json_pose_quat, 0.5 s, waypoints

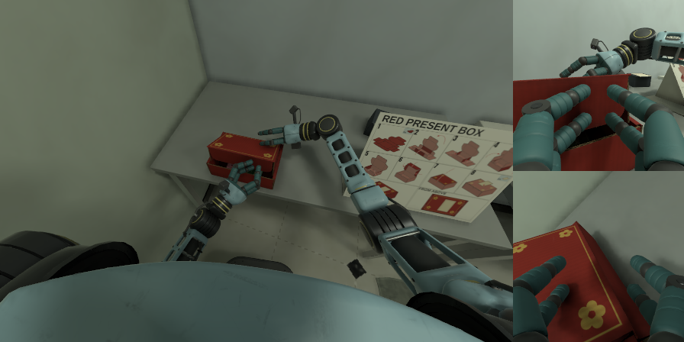R 580 29 885, 18 85 -49, 71 -46 -53, 69, tips 19 -43 131, 19 42 131, -19 42 131, -19 -44 131. L 419 61 901, 84 -52 13, -53 -85 1, 17, tips 19 17 131, 19 -17 131, -19 -16 131, -19 16 131. Base. Head 8 58. Camera 120 10 1372, 53 7 -85, 14 -99 0
{"right": {"position": [0.580, 0.029, 0.885], "rotation": [0.426, -0.812, -0.297, -0.268], "gripper": 0.069, "thumb": [0.019, -0.043, 0.131], "index": [0.019, 0.042, 0.131], "middle": [-0.019, 0.042, 0.131], "ring": [-0.019, -0.044, 0.131]}, "left": {"position": [0.419, 0.061, 0.901], "rotation": [0.210, 0.633, -0.179, 0.723], "gripper": 0.017, "thumb": [0.019, 0.017, 0.131], "index": [0.019, -0.017, 0.131], "middle": [-0.019, -0.016, 0.131], "ring": [-0.019, 0.016, 0.131]}, "base": [0.000, 0.000, 0.000], "head": [0.141, 1.010]}

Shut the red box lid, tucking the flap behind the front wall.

{"right": {"position": [0.567, 0.024, 0.879], "rotation": [0.403, -0.794, -0.347, -0.294], "gripper": 0.070, "index": [0.019, 0.043, 0.131], "middle": [-0.019, 0.043, 0.131], "ring": [-0.019, -0.040, 0.132]}, "left": {"position": [0.408, 0.059, 0.892], "rotation": [0.212, 0.629, -0.183, 0.725], "index": [0.019, -0.016, 0.131], "middle": [-0.019, -0.024, 0.134]}}
